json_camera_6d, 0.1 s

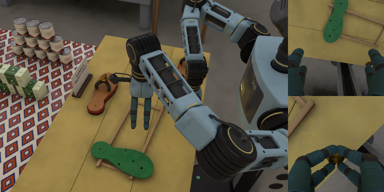R 182 55 1151, -2 68 73, 91 -30 30, 0, tips 20 -5 127, 19 7 128, -19 10 129, -19 -10 129. L -6 35 835, -2 68 73, 8 -73 68, 112, tips 19 66 131, 19 -66 131, -19 -66 131, -19 66 131. Base. Camera 957, 2 -68 -73
{"right": {"position": [0.182, 0.055, 1.151], "rotation": [-0.419, -0.672, 0.610, 0.908, -0.297, 0.296], "gripper": 0.000, "thumb": [0.020, -0.005, 0.127], "index": [0.019, 0.007, 0.128], "middle": [-0.019, 0.010, 0.129], "ring": [-0.019, -0.010, 0.129]}, "left": {"position": [-0.006, 0.035, 0.835], "rotation": [-0.996, -0.075, 0.042, 0.084, -0.729, 0.680], "gripper": 0.112, "thumb": [0.019, 0.066, 0.131], "index": [0.019, -0.066, 0.131], "middle": [-0.019, -0.066, 0.131], "ring": [-0.019, 0.066, 0.131]}, "base": [0.000, 0.000, 0.000]}

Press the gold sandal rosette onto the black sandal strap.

{"right": {"position": [0.158, 0.000, 1.168], "rotation": [-0.446, -0.664, 0.600, 0.895, -0.318, 0.314], "gripper": 0.000, "thumb": [0.018, 0.015, 0.114], "index": [0.019, -0.027, 0.102], "middle": [-0.019, -0.025, 0.102], "ring": [-0.019, 0.026, 0.102]}, "left": {"position": [-0.006, 0.035, 0.835], "rotation": [-0.996, -0.075, 0.042, 0.084, -0.727, 0.681], "gripper": 0.112, "thumb": [0.019, 0.066, 0.131], "index": [0.019, -0.066, 0.131], "middle": [-0.019, -0.066, 0.131], "ring": [-0.019, 0.066, 0.131]}, "base": [0.000, 0.000, 0.000]}
